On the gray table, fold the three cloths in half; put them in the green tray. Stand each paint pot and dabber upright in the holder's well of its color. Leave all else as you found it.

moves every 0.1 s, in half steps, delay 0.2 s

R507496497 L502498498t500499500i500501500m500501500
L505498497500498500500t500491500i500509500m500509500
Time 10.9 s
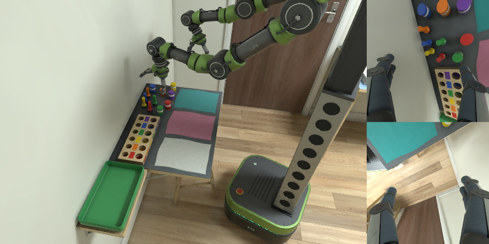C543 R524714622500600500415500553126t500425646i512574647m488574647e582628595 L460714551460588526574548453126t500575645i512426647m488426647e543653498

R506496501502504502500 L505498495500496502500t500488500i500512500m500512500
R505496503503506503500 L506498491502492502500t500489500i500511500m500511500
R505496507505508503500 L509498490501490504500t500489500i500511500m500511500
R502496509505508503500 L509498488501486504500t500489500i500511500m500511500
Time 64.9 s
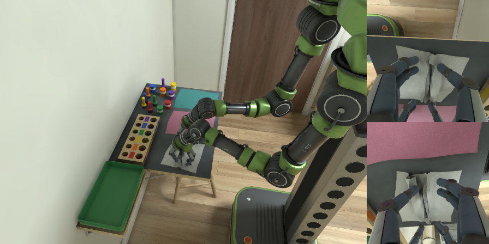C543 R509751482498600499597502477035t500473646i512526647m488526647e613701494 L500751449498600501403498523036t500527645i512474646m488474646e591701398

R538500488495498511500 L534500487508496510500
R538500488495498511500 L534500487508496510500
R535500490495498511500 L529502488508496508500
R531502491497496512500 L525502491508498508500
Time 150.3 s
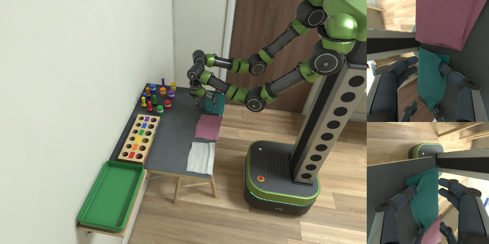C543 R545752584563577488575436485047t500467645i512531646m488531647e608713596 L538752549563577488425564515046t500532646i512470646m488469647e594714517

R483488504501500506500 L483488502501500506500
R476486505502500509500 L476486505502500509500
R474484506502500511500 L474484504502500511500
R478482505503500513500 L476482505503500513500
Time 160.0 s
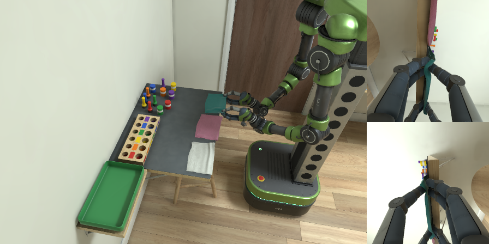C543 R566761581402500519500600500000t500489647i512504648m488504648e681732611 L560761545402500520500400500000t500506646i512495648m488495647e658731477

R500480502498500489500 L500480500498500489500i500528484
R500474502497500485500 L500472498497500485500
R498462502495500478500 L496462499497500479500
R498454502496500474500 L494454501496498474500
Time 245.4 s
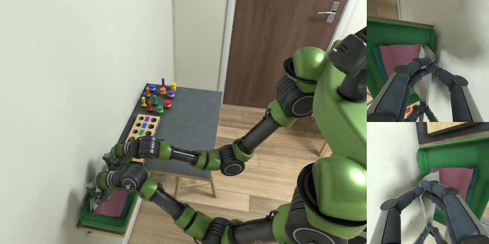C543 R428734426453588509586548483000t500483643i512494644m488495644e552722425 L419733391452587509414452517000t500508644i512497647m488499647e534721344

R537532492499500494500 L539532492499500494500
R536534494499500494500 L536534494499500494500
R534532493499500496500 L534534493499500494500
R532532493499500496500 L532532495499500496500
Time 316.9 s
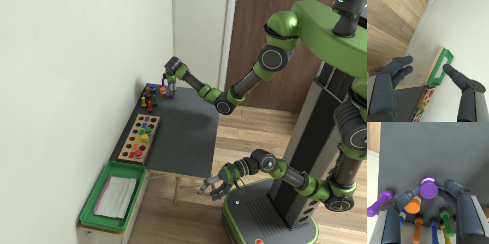C543 R482749579500600500528500404027t500478645i512521647m488522647e558723521 L523721387433571477433429477060t500539645i512462646m488462647e649732391

R487444450500494500500
R480456426500490500500
R475468410500488500500
R473482402500488500500
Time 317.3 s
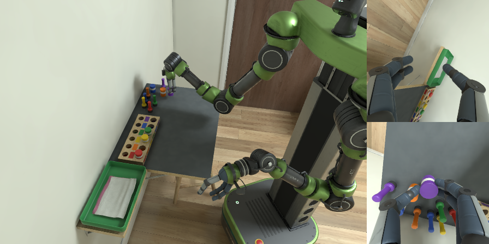C543 R481740574499600500530500405027t500478645i512521647m488522647e555721520 L523721387433571477433429477060t500539645i512462646m488462647e649732391

R472492397500488498500
R472496397500488500500
R471498395500488500500
R468498396498488500500
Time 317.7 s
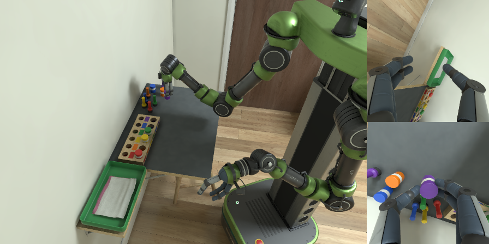C543 R477737561500600501536501407027t500478645i512521647m488522647e554722516 L523721387433571477433429477060t500539645i512462646m488462647e649732391

R468498398498488500500
R466496404500488500500
R468498408500488500500
R465498418500488500500
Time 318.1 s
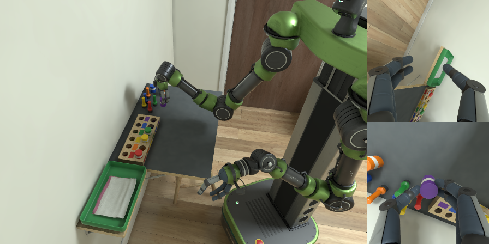C543 R471737544500600500542500409027t500478645i512521647m488522647e552722509 L523721387433571477433429477060t500539645i512462646m488462647e649732391

R465500426
R465502439498492500500
R467504447498494502500
R474512461500494502500
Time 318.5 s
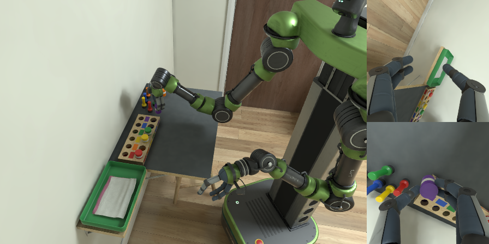C543 R465737529500600501548500412027t500478645i512521647m488522647e548721504 L523721387433571477433429477060t500539645i512462646m488462647e649732391

R483520476500494502500
R491524486
R497522493
R500516498
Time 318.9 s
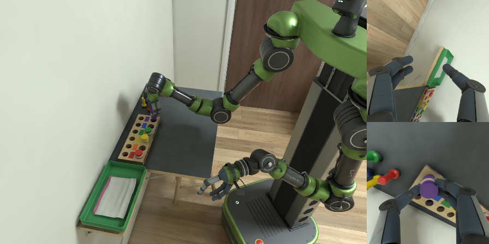C543 R460739523500600500551500414027t500478645i512521647m488522647e547720502 L523721387433571477433429477060t500539645i512462646m488462647e649732391

hold
hold
hold
hold
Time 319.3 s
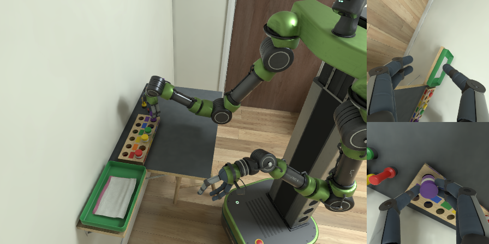C543 R460742522500600500552500414027t500478645i512521647m488522647e548721502 L523721387433571477433429477060t500539645i512462646m488462647e649732391

hold
R504498501
R504500501
hold
R502502500
R502502498
R502504498
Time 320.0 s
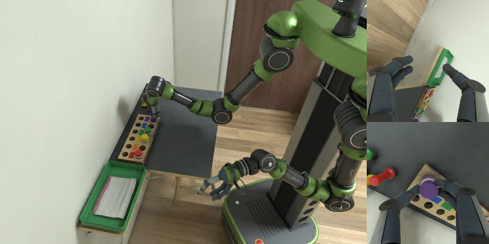C543 R460743522500600500552500414027t500478645i512521647m488522647e548721502 L523721387433571477433429477060t500539645i512462646m488462647e649732391

R502506498
R502506500
R502508500
R502510500
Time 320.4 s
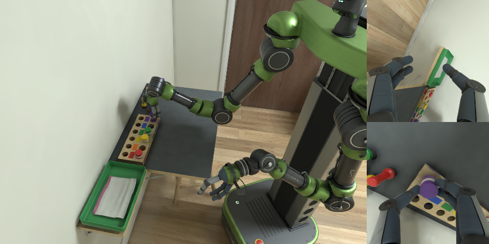C543 R460744522500600500552500414027t500478645i512521647m488522647e549721502 L523721387433571477433429477060t500539645i512462646m488462647e649732391

R502512498
R500512498
R500510498
R502508500
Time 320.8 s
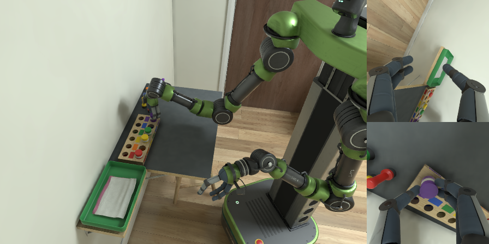C543 R460746522500600500552500414027t500478645i512521647m488522647e549721502 L523721387433571477433429477060t500539645i512462646m488462647e649732391

R502508500
hold
R502504500
hold
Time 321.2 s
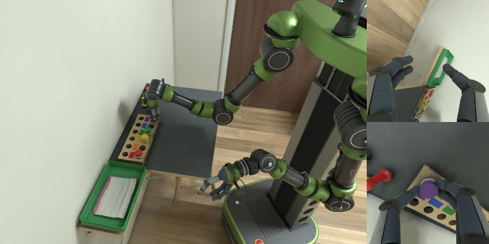C543 R460748522500600500552500414027t500478645i512521647m488522647e550722502 L523721387433571477433429477060t500539645i512462646m488462647e649732391

Rt500509498i500491497m500491497
hold
hold
Rt500505499i500496499m500496499
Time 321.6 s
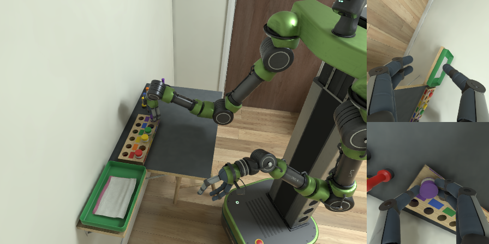C543 R460748522500600500552500414027t500478645i512521647m488522646e550722502 L523721387433571477433429477060t500539645i512462646m488462647e649732391

Rt500501499i500501500m500501500
Rt500499499i500502500m500502500
Rt500498499i500503500m500503500
Rt500496500i500504500m500504500
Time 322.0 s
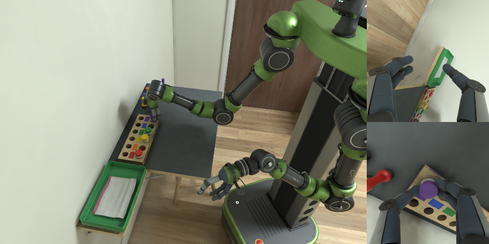C543 R460748522500600500552500414029t500477645i512522646m488523646e550722502 L523721387433571477433429477060t500539645i512462646m488462647e649732391

R502498498t500492500i500509500m500508500
Rt500491501i500509500m500508500
hold
hold
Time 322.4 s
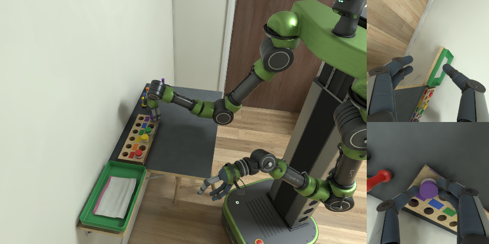C543 R460748522500600500552500414036t500473645i512526647m488527646e550722502 L523721387433571477433429477060t500539645i512462646m488462647e649732391

hold
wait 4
R502494500
R502490500
R502484500
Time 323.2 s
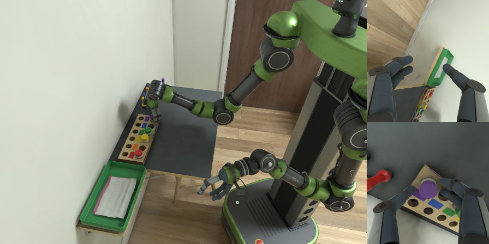C543 R460748522500600500552500414049t500466646i512533647m488533646e550722502 L523721387433571477433429477060t500539645i512462646m488462647e649732391

R502478498
R502472498
R502468498
R502470500
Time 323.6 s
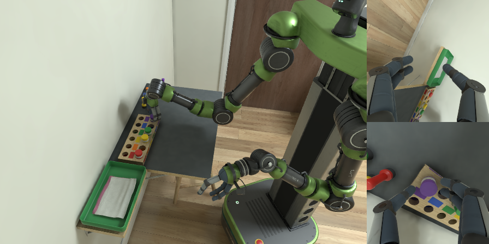C543 R460745522500600500552500414049t500466646i512533647m488533646e549721502 L523721387433571477433429477060t500539645i512462646m488462647e649732391

hold
hold
hold
hold
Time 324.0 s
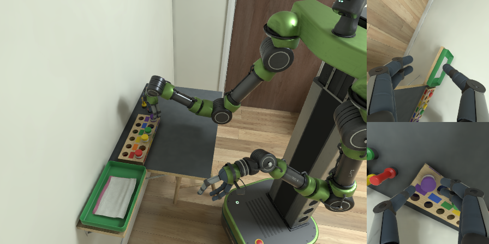C543 R460742522500600500552500414049t500466646i512533647m488533646e548721502 L523721387433571477433429477060t500539645i512462646m488462647e649732391

R503488507
R505478515
R507466532
R508462547
R511466568
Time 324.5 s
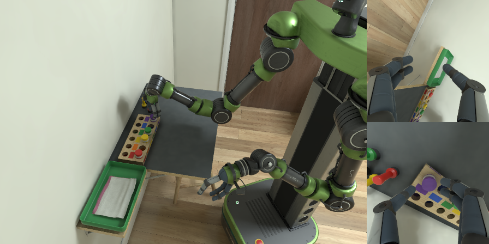C543 R460740523500600500552500414049t500466646i512533647m488533646e548720502 L523721387433571477433429477060t500539645i512462646m488462647e649732391

R515476588500502500500
R516486600
R518494609
R518496611
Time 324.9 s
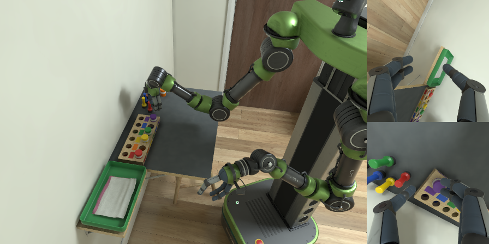C543 R461735533500600500551500414049t500466646i512533647m488533646e546719506 L523721387433571477433429477060t500539645i512462646m488462647e649732391

R519498613
R519498613
R519498613
R518496611502502500500
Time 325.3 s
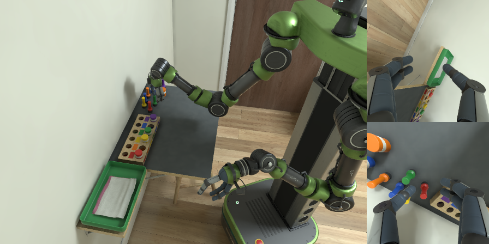C543 R464735554500600500551500414049t500466646i512533647m488533646e547718516 L523721387433571477433429477060t500539645i512462646m488462647e649732391

R517500606
R517510598
R515520586
R513530571
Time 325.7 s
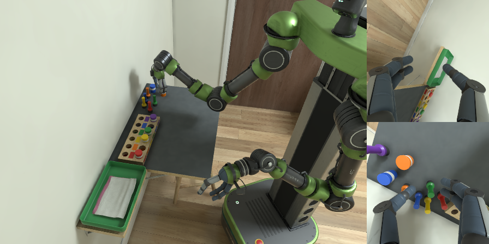C543 R466735570500600500550500414049t500466646i512533647m488533646e546716522 L523721387433571477433429477060t500539645i512462646m488462647e649732391

R510534554
R510532539
R506524528
R504514517
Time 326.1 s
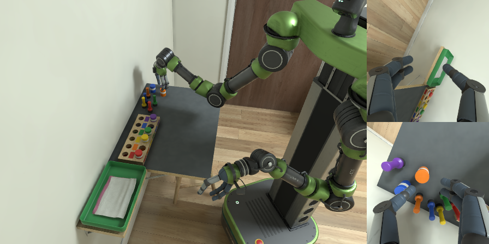C543 R468739582500600500550500414049t500466646i512533647m488533646e547715527 L523721387433571477433429477060t500539645i512462646m488462647e649732391

R505506507
hold
hold
hold
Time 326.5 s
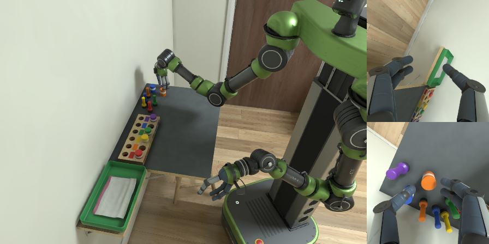C543 R469743586500600500550500414049t500466646i512533647m488533646e548715528 L523721387433571477433429477060t500539645i512462646m488462647e649732391

R502502498
R502506498
R502512498
R502516498
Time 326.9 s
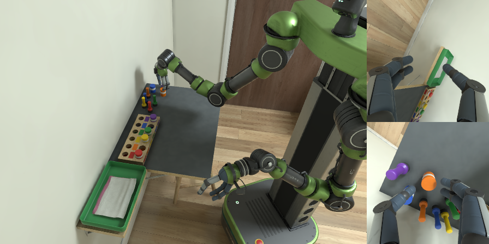C543 R469743586500600500550500414049t500466646i512533647m488533646e548715528 L523721387433571477433429477060t500539645i512462646m488462647e649732391

R504520499
R504520499
R502520498
R502516498
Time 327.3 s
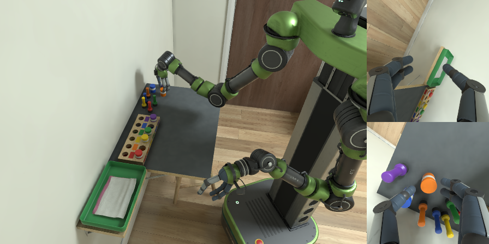C543 R469746586500600500550500414049t500466646i512533647m488533646e549716528 L523721387433571477433429477060t500539645i512462646m488462647e649732391

R502514498
R502508500
R502504500
hold
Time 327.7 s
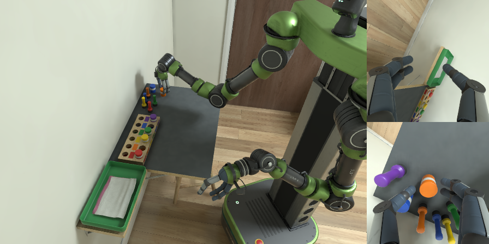C543 R469750586500600500550500414049t500466646i512533647m488533646e549716527 L523721387433571477433429477060t500539645i512462646m488462647e649732391

hold
Rt500504500i500496500m500496500
Rt500505500i500495500m500495500
Rt500505500
Rt500505500i500495500m500495500
Rt500505500i500495500m500495500
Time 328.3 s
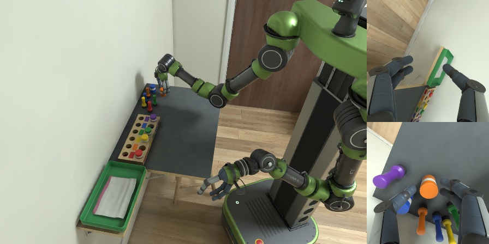C543 R469750586500600500550500414043t500470646i512530647m488529647e549716527 L523721387433571477433429477060t500539645i512462646m488462647e649732391

Rt500505500i500495500m500495500
Rt500505500i500495500m500495500
Rt500505500i500495500m500495500
Rt500505500i500495500m500499500
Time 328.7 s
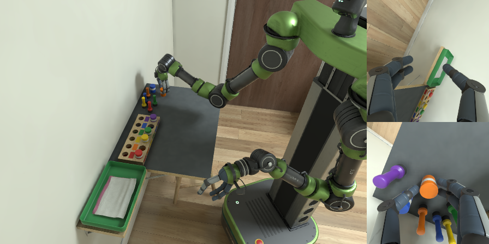C543 R469750586500600500550500414032t500475646i512525647m488524646e549716527 L523721387433571477433429477060t500539645i512462646m488462647e649732391

Rt500502500i500499500m500499500
Rt500505498i500497499m500496499
Rt500509497i500493498m500492498
Rt500511496i500491497m500490497
hold
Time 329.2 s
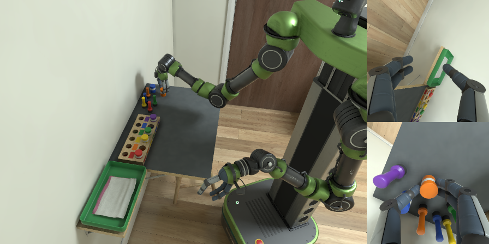C543 R469750586500600500550500414028t500478646i512523647m488523647e549716527 L523721387433571477433429477060t500539645i512462646m488462647e649732391

Rt500511496i500491497
hold
hold
hold
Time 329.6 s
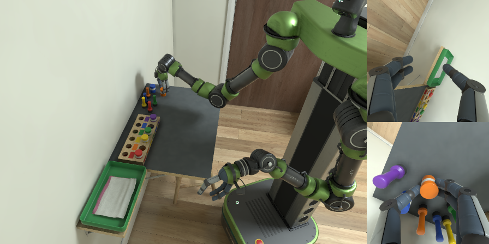C543 R469750586500600500550500414026t500479645i512522646m488522646e549716527 L523721387433571477433429477060t500539645i512462646m488462647e649732391

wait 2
R502490498
R502482498
R500470498
R500462498
R502454498
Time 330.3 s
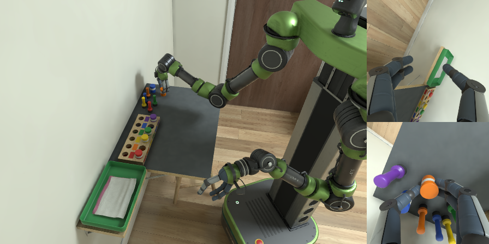C543 R469749586500600500550500414026t500479645i512522646m488522646e549716527 L523721387433571477433429477060t500539645i512462646m488462647e649732391

R505450495500498500500
R510448482500496500500
R516448467500492500500
R522454450498490500500
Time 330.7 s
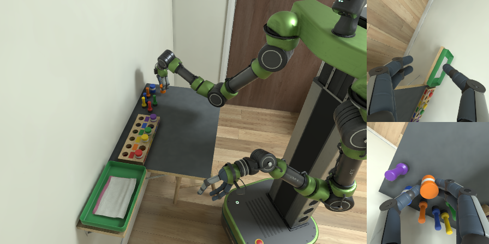C543 R469743586500600501550501414026t500479645i512522646m488522646e548715528 L523721387433571477433429477060t500539645i512462646m488462647e649732391

R527458436498490500500
R526464424500490500500
R522470413500488500500
R512478404500486500500
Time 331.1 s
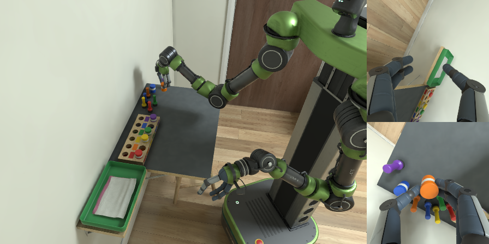C543 R472734578499600500555500417026t500479645i512522646m488522646e550718524 L523721387433571477433429477060t500539645i512462646m488462647e649732391

R500486400498484498500
R491492397498482498500
R483498396500482500500
R481498395500482500500
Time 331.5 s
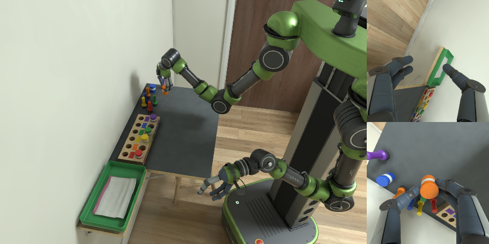C543 R474731564499600501560501420026t500479645i512522646m488522646e552720519 L523721387433571477433429477060t500539645i512462646m488462647e649732391

R478498397500482500500
R478498397498482500500
R477498396498484500500
R477498396498484500500
